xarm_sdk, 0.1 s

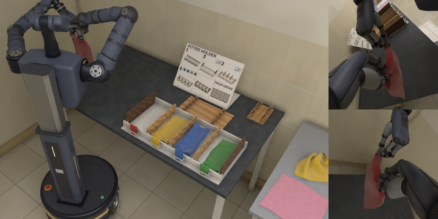R 439 24 333, 7 4 -100, 85 51 8, 0, tips 15 40 124, 23 55 125, 6 56 124, -10 43 56, -22 42 51. L 518 123 332, -2 -7 -100, 33 94 -7, 0, tips 17 -41 123, 23 -57 125, 7 -56 124, -10 -43 56, -22 -42 51. Base. Camera -1233 -793 1336, 74 13 -66, 19 -98 2
right.set_servo_cartesian([438.5, 24.3, 333.2, 175.4, -0.1, 121.0])
right.set_gripper_position(1)
right.move_thumb(15.1, 40.4, 123.5)
right.move_index(23.4, 55.5, 124.9)
right.move_middle(6.3, 55.6, 124.2)
right.move_ring(-9.9, 42.9, 56.1)
right.move_little(-22.0, 42.0, 51.0)
left.set_servo_cartesian([518.0, 122.8, 332.2, -175.7, 0.2, 160.8])
left.set_gripper_position(1)
left.move_thumb(16.8, -40.9, 122.9)
left.move_index(23.1, -56.6, 125.0)
left.move_middle(6.6, -55.5, 123.8)
left.move_ring(-9.8, -42.9, 56.1)
left.move_little(-22.0, -41.7, 51.1)
base.move(0.0, 0.0, 0.0)

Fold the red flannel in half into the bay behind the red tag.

right.set_gripper_position(0)
right.move_thumb(16.7, 56.2, 117.4)
right.move_index(21.8, 47.4, 121.8)
right.move_middle(6.2, 49.3, 121.6)
right.move_ring(-10.0, 42.9, 55.7)
right.move_little(-21.6, 42.1, 51.2)
left.set_gripper_position(0)
left.move_thumb(17.3, -54.6, 117.6)
left.move_index(21.8, -48.6, 122.0)
left.move_middle(6.0, -49.6, 120.8)
left.move_ring(-9.9, -43.0, 55.9)
left.move_little(-21.7, -41.7, 51.5)
base.move(0.0, 0.0, -0.8)
